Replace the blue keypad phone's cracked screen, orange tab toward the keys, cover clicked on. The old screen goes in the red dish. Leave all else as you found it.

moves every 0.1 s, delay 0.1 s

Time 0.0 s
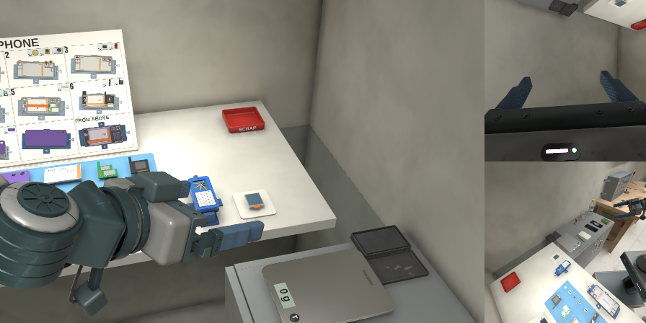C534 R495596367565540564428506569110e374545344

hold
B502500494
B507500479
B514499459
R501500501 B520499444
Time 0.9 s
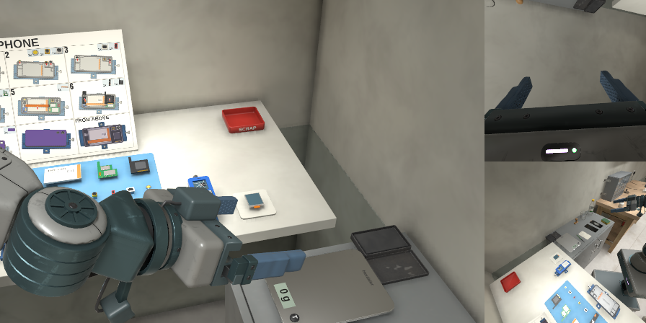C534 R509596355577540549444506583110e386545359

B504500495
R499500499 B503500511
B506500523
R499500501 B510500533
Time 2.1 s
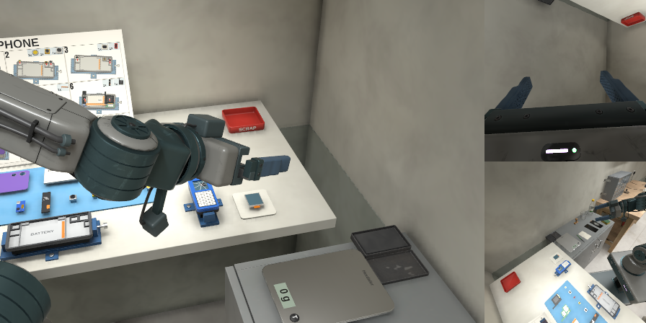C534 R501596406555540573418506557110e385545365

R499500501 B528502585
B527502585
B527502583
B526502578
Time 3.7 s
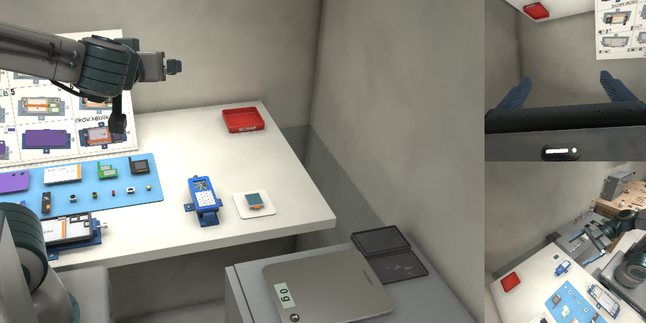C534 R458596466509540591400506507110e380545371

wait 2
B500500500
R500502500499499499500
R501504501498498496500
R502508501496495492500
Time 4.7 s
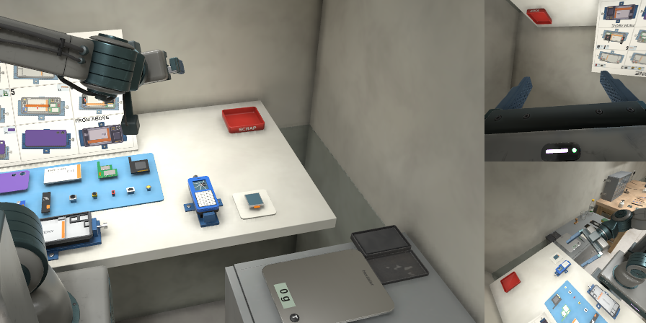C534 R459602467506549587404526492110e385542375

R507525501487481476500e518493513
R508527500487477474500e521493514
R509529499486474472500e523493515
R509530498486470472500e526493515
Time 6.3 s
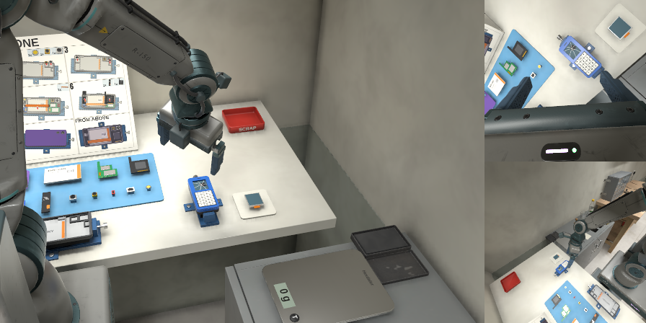C534 R477645463491593536591522466110e432539392

R510512502500469488500e522504502
R509510502500472490500e519504501
R508508501500477492500e516504501
R507506501501482493500
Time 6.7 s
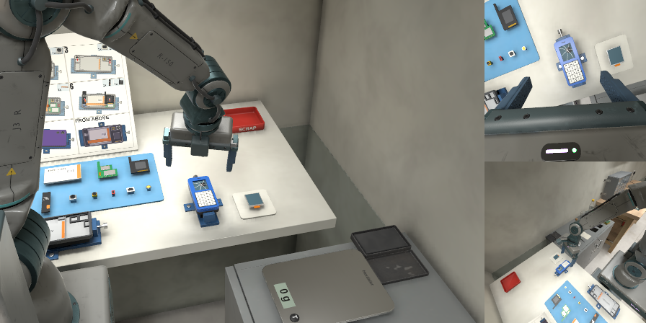C534 R482649463491595531599507509110e441541393

R505504501501486495500
R503503501500491497500
hold
hold
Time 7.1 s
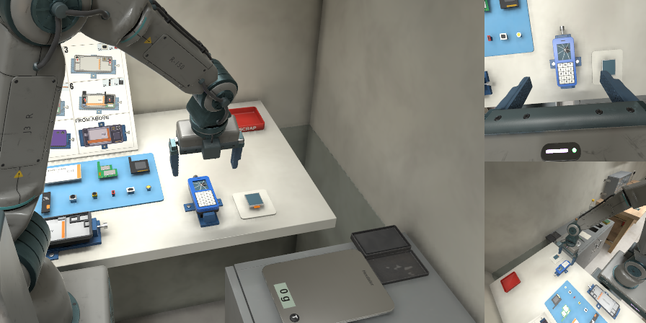C534 R484651464492595530597500526110e443541393

R499499500500500500500
R500500500
R500500500
R499507503500500500460
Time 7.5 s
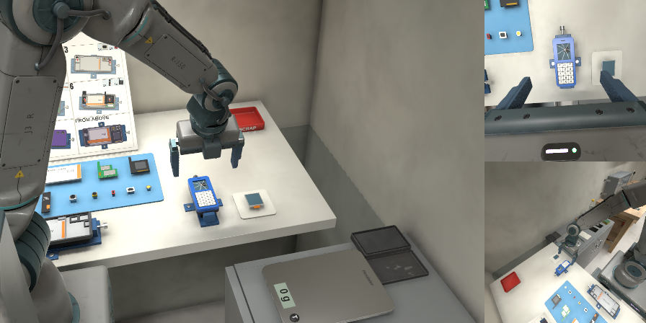C534 R484651464492595530596500526110e443541393

R496519509500500500460
R495531514500500500462
R495535514
R496532511
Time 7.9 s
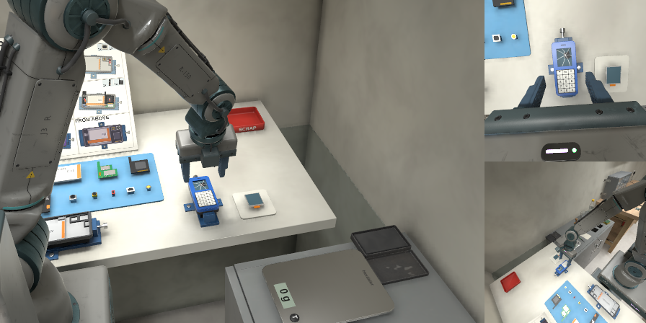C534 R482662469491595530596500527064e452545397

R498525506
R499518502
R500512500
R500507500
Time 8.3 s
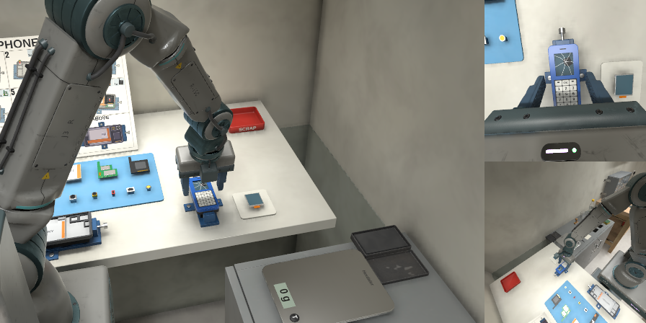C534 R481671470492595530596500526064e458549401

hold
hold
R499499500500500500460
R500500500500500500460
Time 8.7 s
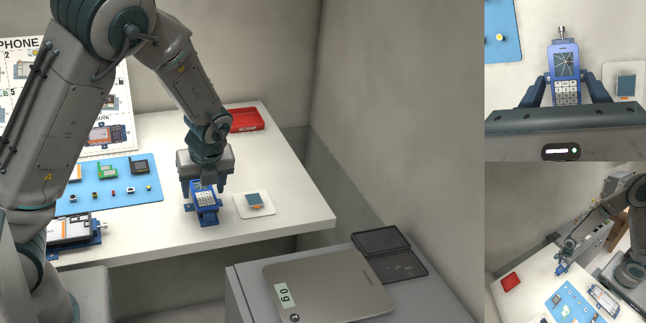C534 R481671470492595530596500526062e459549401

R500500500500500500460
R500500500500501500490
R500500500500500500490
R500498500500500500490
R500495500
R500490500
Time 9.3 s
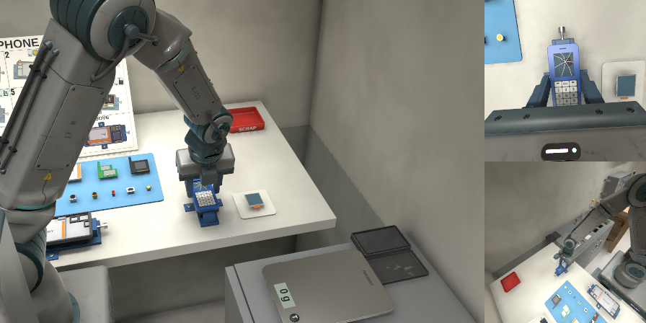C534 R481671470492595530596500526047e458549401

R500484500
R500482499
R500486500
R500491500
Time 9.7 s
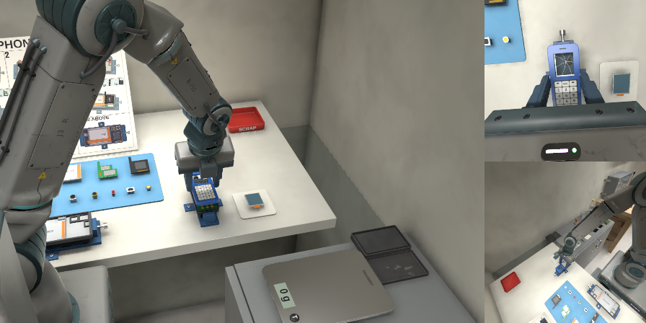C534 R481665470492595530596500526048e454546399

hold
hold
R500500500
R500499502
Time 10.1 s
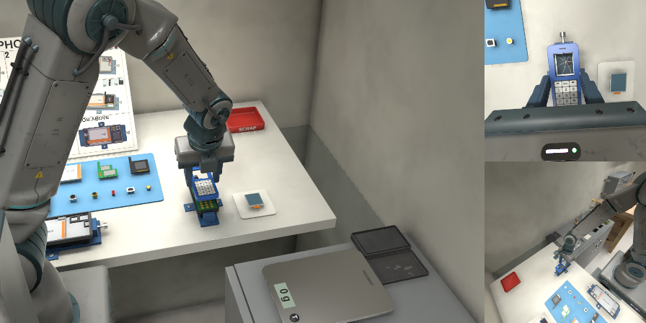C534 R481664470492595530596500526047e453546399

R504498511
R510498522
R515501533
R518504541
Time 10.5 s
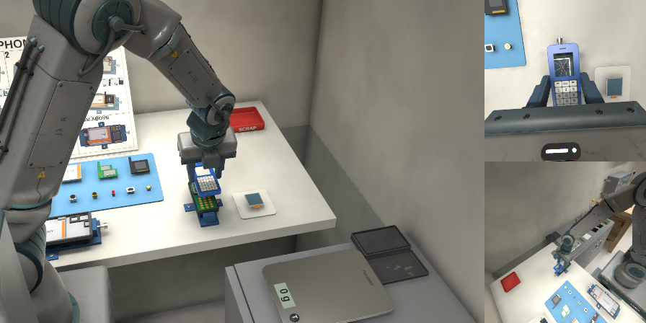C534 R484663476492595530596500526047e457549404

R520506545
R520509544
R517515539
R514521532
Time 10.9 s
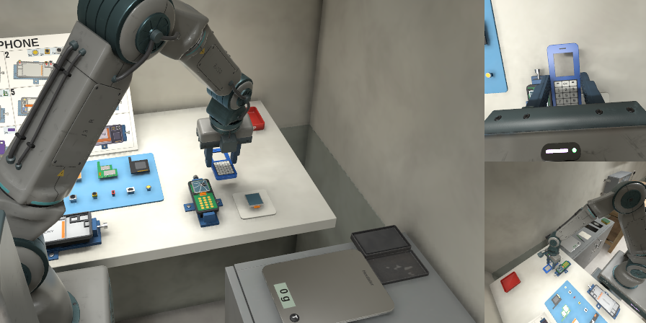C534 R493667494492595529596500527047e466558416

R509523521500501500500e516521519
R504522510
R501517502
R500512500
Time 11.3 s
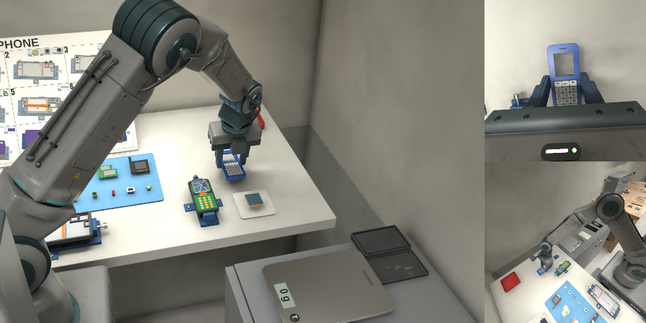C534 R496676501492595529597501526047e472565422

R500509500
R500507500
hold
hold
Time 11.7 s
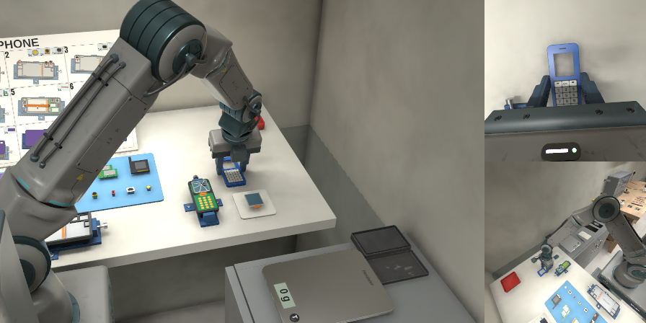C534 R496679501492595529597500526047e472566423

R500500500
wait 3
R500500500500500500515
hold
hold
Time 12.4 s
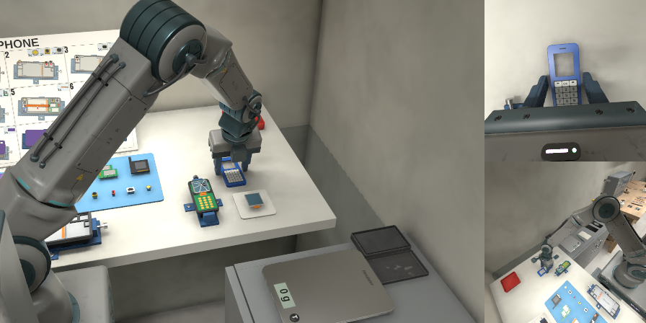C534 R496679501492595529597500526062e472566423

hold
R500497500
R500489500
R498480497500500500485
R493470489
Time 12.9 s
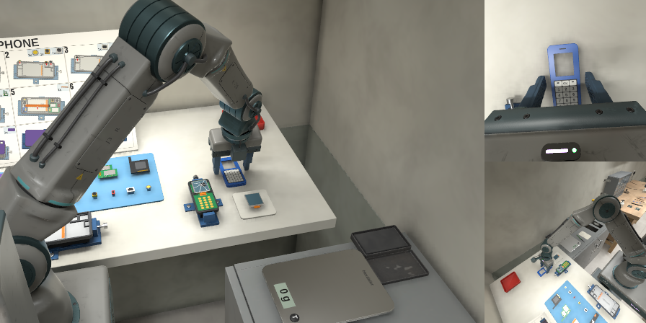C534 R496676501492595529597500526057e471564421

R487468479
R479475467
R474486460
R472493458
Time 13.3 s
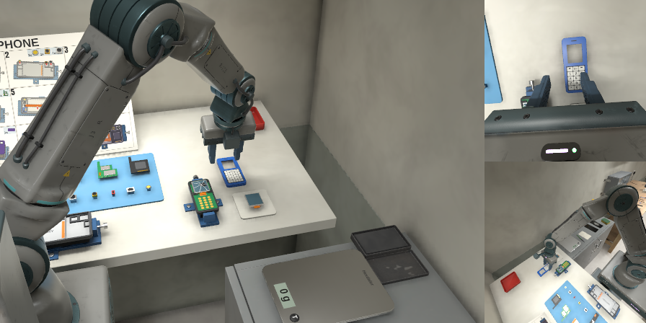C534 R490665491492595530597500526047e462553411

R475500462
R482509473
R490514484
R496515493
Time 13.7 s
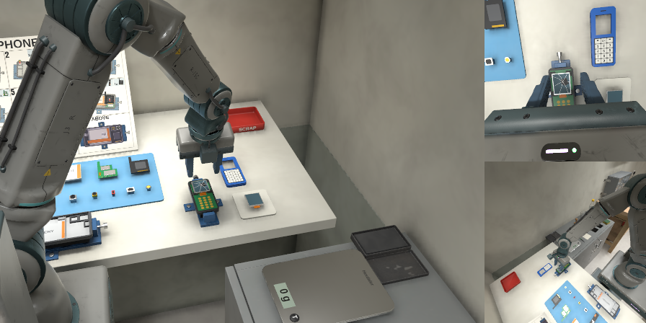C534 R480666478492595530597500526047e457549404

R499512498
R500509500
R500506500
hold
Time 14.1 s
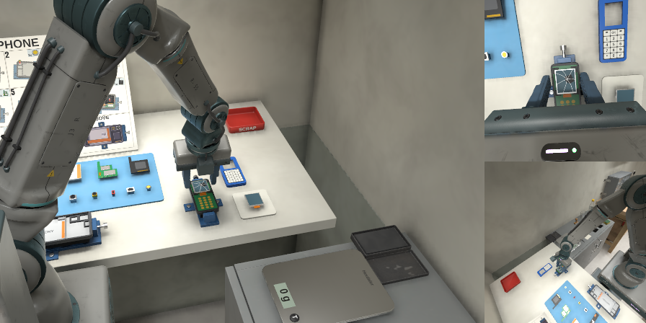C534 R480671477492595530597501526047e459550406

hold
hold
R500500501500500500482
hold
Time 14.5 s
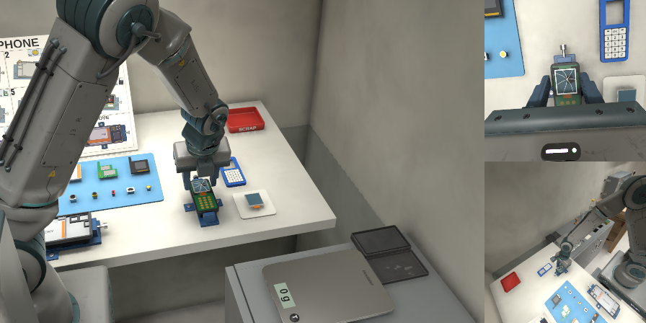C534 R479671477492595530597500526033e459550406

R500500500
hold
R500498500
R500492500
R501486504
R503482513500501500500
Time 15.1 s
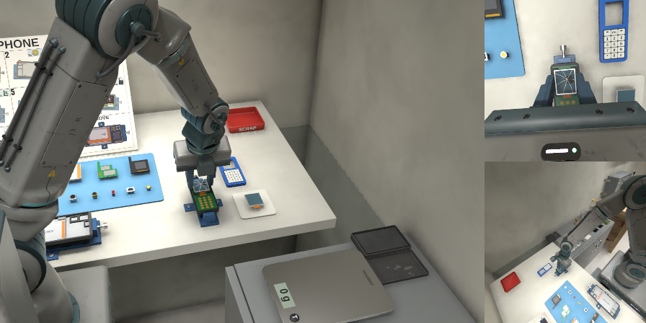C534 R480669477492595530597501526033e457549405

R506483527501503500500
R510488540501505500500
R512493549501507500500
R514497553502509500500
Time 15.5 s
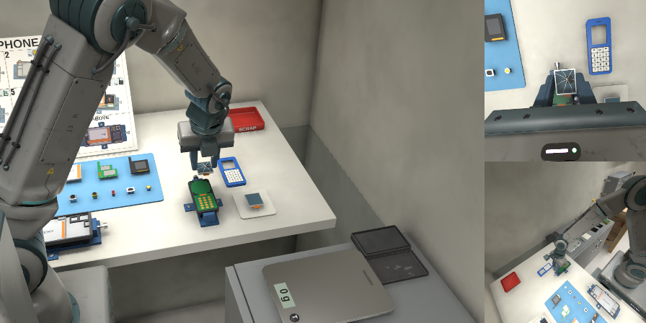C534 R483663490493595531598500521033e458552412

R513499553503510500500
R513500552503511500500
R513500553502511499500
R514500553502511499500
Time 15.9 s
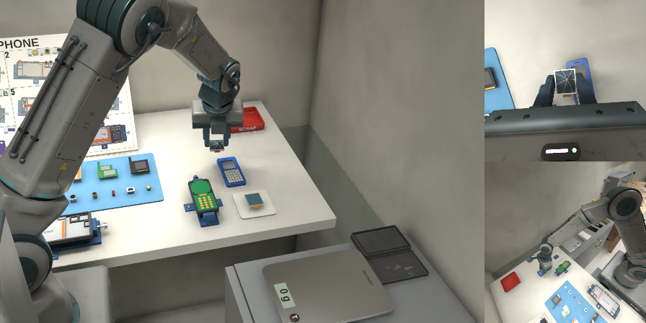C534 R490663514499594534600500504033e460560427

R513500553503511500500
R514500552503511500500
R514500553502511500500
R513501553502510500500
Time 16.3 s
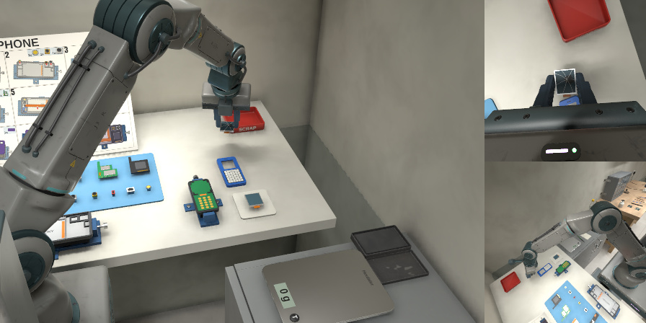C534 R496663533504593536600500491033e460571442

R513502551503509500500
R513503548503508500500
R511505541502506499500
R508509529501504499500
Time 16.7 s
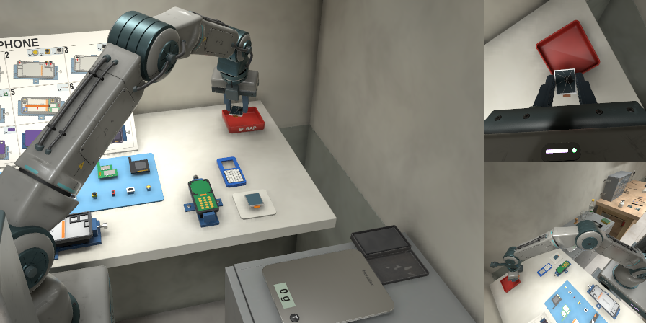C534 R501664554508592538598500478033e460588456

R505509517
R502505507501501500500
hold
hold
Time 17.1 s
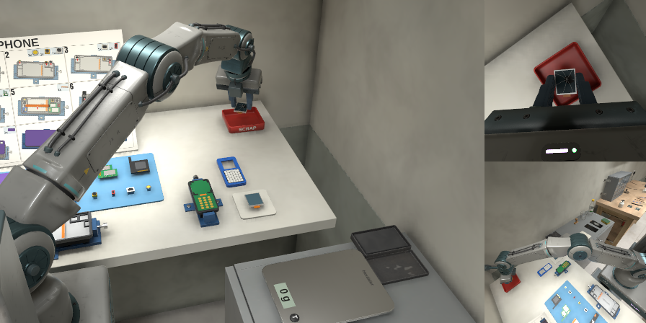C534 R503667560510592539597500476033e460594460

hold
R501509501
R502517501
R502521502
